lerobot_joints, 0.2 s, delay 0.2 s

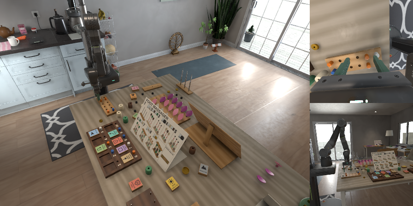R joints 16 42 123 -2 15 81, 325 -147 102, 0 -1 -100, -99 11 0, 72. Torso joints 532. Base. Camera 1558 -399 1042, -63 43 -65, 54 84 3
{"j1.pos": 16.3, "j2.pos": 41.8, "j3.pos": 123.4, "j4.pos": -1.7, "j5.pos": 14.8, "j6.pos": 81.4, "grip.pos": 66, "t1.pos": 531.7, "forward.pos": 0.0, "left.pos": 0.0, "turn_left.pos": 0.0}

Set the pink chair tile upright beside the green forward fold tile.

{"j1.pos": -10.1, "j2.pos": 41.0, "j3.pos": 131.4, "j4.pos": -0.3, "j5.pos": 7.7, "j6.pos": 109.3, "grip.pos": 66, "t1.pos": 531.7, "forward.pos": 0.2, "left.pos": 0.2, "turn_left.pos": 0.0}
